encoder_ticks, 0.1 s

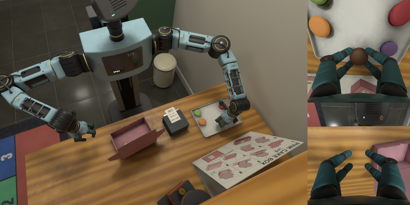R joints 120 89 -120 134 96 -84 -46, 341 -287 941, 0 13 -99, 0 99 13, 29, tips 18 -23 131, 19 23 132, -19 23 131, -19 -23 132. L joints 97 61 -119 73 100 -69 -74, 515 449 843, 0 0 -100, -13 99 0, 27, tips 19 22 130, 19 -21 131, -19 -21 131, -19 21 131. Torso joints 673. Base. Camera 701 -85 1795, -42 18 -89, 37 93 2
3414,3064,679,3570,3136,1090,1523,29,18,-23,131,19,23,132,-19,23,131,-19,-23,132,3152,2743,694,2874,3191,1262,1208,27,19,22,130,19,-21,131,-19,-21,131,-19,21,131,673,0,0,2048

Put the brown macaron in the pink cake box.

3416,3064,681,3570,3140,1087,1523,29,18,-23,131,19,23,131,-19,23,131,-19,-23,132,3236,2768,670,3024,3163,1224,1329,12,19,18,129,19,-13,129,-19,-13,128,-19,13,129,671,0,0,2048
